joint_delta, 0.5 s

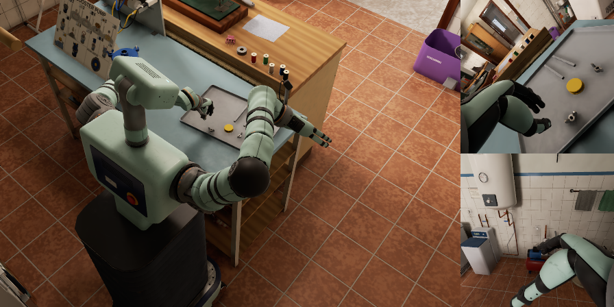R joints 24 147 7 130 -119 105 -50, 370 -394 479, 68 -20 -71, -27 -96 2, 81, tips 13 -10 103, 18 89 104, 3 90 105. L joints 50 46 -56 116 57 -103 108, 485 140 90, 3 -1 -100, -100 -9 -3, 19, tips 13 -24 104, 20 -55 106, 5 -55 105. Torso joints 271. Base. Camera -447 -715 1438, 49 38 -79, 63 -78 1

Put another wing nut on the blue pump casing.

Ri500500500 L496475486466487511490499t500500500i500500500m500500500 B500500500
